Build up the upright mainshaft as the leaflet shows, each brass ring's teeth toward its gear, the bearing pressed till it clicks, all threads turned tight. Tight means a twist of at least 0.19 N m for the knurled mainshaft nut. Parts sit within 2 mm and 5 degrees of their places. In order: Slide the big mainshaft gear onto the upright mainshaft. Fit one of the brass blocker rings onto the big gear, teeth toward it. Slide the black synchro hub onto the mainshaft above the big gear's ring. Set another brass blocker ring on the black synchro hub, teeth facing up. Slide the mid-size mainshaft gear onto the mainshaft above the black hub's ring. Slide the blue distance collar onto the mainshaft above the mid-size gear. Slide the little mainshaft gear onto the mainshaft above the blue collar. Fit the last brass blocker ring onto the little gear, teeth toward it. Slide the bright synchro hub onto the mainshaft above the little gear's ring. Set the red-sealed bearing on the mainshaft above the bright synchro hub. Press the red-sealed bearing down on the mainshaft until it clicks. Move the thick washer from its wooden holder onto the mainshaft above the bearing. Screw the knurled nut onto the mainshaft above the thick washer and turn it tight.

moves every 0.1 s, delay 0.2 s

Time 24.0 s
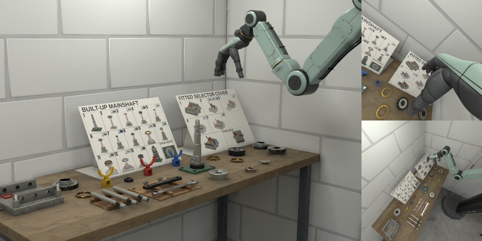C510 R553541778500600500433500575115t519487648i527625649m505626650r484626645e617543712

hold
Rm500498500
Ri497500500m500477498r500488501
Ri495500500m501448482r500451492
Ri493500499m502436455r502430465
Rm502454450r503441438
Rm502480465r504473445
Rm501496486
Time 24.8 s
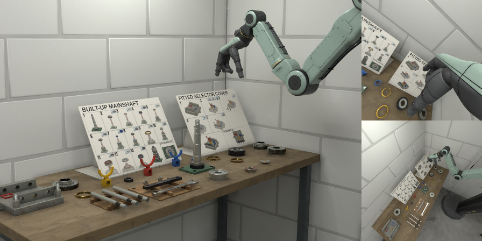C510 R553541778500600500434500575086t519487648i521622649m506562618r484562624e617543712

Rm500498492r500500491
Rm500500494
B500500502
B500500507
B500500514
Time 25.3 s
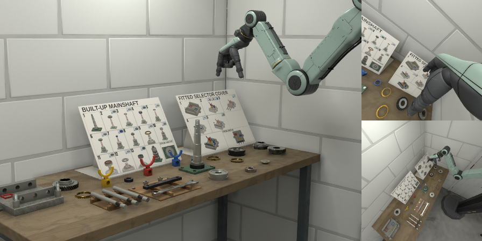C510 R553541778500600500434500575080t520487647i520621650m508552590r487548580e617543712

B500500522
R499500499 B500500529
B500500535
R499500499 B500500540
B500500545
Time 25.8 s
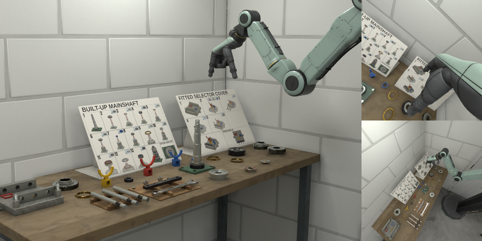C510 R541541766500600500427500568081t520487647i520621650m508553590r487548580e611543706

B500500550
B500500555
R500500499 B500500559
B500500562
B500500564
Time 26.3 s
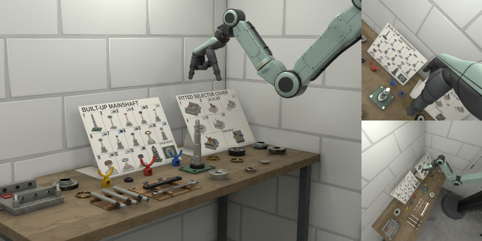C510 R520541737500600500415500552081t520487647i520621650m508553590r487548580e600543692

B500500565
B500500566
B500500567
R500499499 B500500566
B500500564
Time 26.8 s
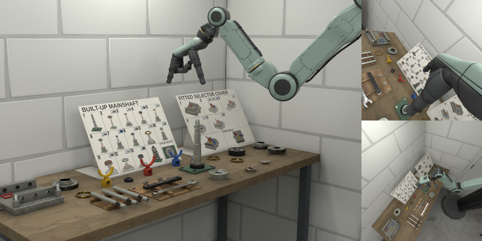C510 R503541700500600500405500531081t520487647i520621650m508553590r487548580e592543677

R500500500 B500500562
B500500560
B500500556
B500500552
B500500547
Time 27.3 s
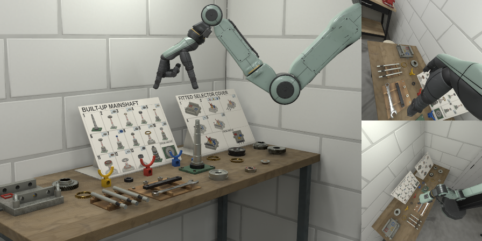C510 R495541653500600500400500505081t520487647i520621650m508553590r487548580e587543652

R500500501 B500500542
B500500536
B500500530
R500499501 B500500524
B500500517
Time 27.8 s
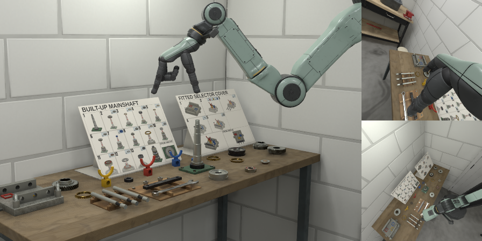C510 R496541625500600500401500490081t520487647i520621650m508553590r487548580e587543638

R500500502 B500500509
B501500503
B507500500
B518500500
B529500500
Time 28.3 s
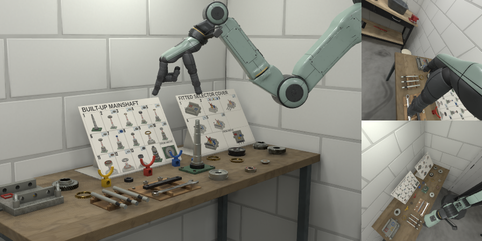C510 R496541620500600500401500487081t520487647i520621650m508553590r487548580e587543636

B539500500
B546500500
B551500500
B555500500
B556500500
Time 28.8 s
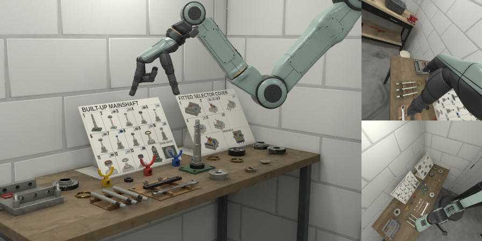C510 R476541617500600500401500486081t520487647i520621650m508553590r487548580e570543633

B555500500
B551500500
B545500500
B537500500
B529500500
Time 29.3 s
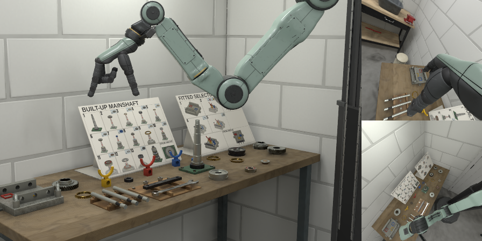C510 R446541613500600500401500486081t520487647i520621650m508553590r487548580e540543629

B518500500
hold
hold
hold
hold
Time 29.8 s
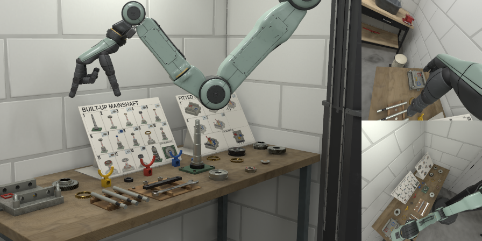C510 R435541611501600500401501486081t520487647i520621650m508553590r487548580e526543627

hold
hold
R496507507499502500500t500503501i500499500
R493513515497505500500t500505501
R488521524495509500500t500504501
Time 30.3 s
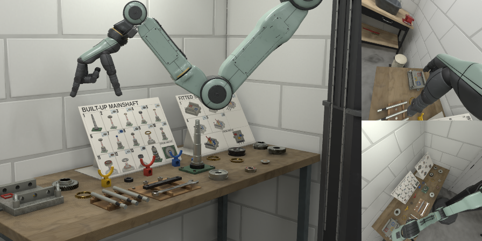C510 R436541612500600500401500487080t520487647i520621650m508553590r487548580e527543627

R483528532493514500500i500502500
R479536540491520500500t500501500i500505498
R476540546489524502500
R476540548487527504500
R477541548486530505500
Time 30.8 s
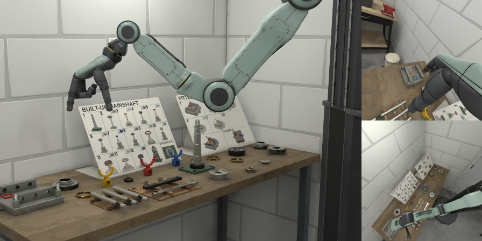C510 R425559631498599484402501518074t520492649i520619650m508553590r487548580e531547637

R478541547487531507500
R479542545488531509500
R480542543489530510500
R481542540491529511500
R484539534493526510500
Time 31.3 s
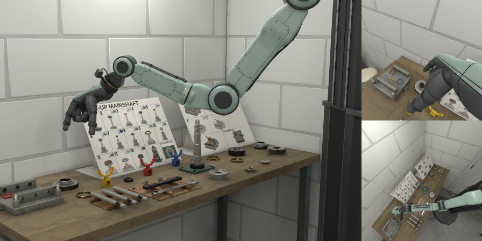C510 R412581656472591468427501568075t520492649i520620649m508553590r487548580e536550644

R487535526495521509500
R491527518498514507500
R495519511499509504500
R497509506500505502500
hold
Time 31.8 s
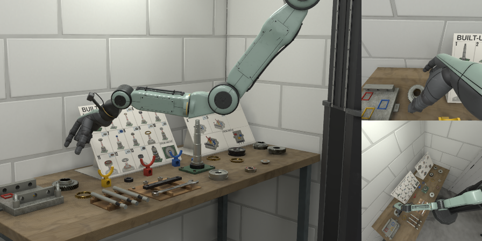C510 R405598669451583473452501588075t520492649i520620649m508553590r487548580e536550645

R500500499
hold
hold
R500504500e500505500
R500513500e500513500
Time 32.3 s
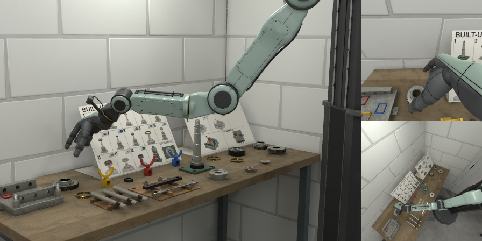C510 R405599670449582474455500589075t520492649i520620649m508553590r487548580e536550645

R500521500e500519500
R500524500e500521500
R500524500e500521500
R500522500e500521500
R500518500e500521500
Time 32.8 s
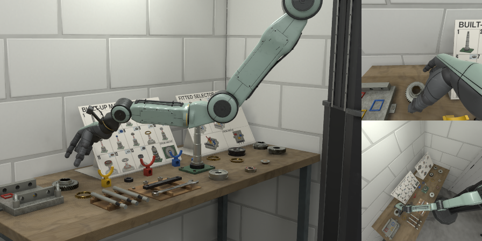C510 R405609670449582474455500589075t520492649i520620649m508553590r487548580e535557645

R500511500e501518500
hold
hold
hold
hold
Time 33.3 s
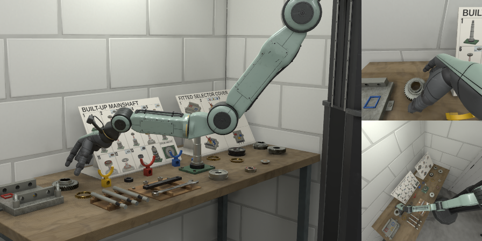C510 R405615670449582474455500589075t520492649i520620649m508553590r487548580e536567644

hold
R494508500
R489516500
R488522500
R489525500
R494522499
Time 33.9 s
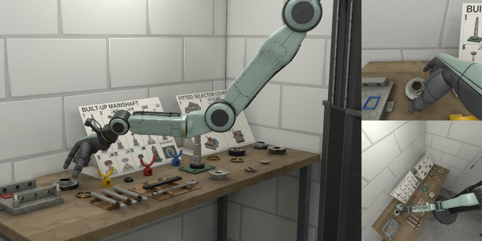C510 R402620670449582474455500589075t520492649i520620649m508553590r487548580e531563645

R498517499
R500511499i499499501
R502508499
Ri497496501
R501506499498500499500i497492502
